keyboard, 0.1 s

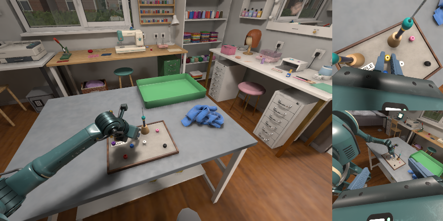R 290 90 141, -86 38 33, 19 -37 91, 110. L -143 473 442, 22 82 54, 93 -1 -36, 17. Base. Camera 524, 0 61 80, 100 0 0

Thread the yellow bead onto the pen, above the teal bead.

L> d3 r22 w1 x3
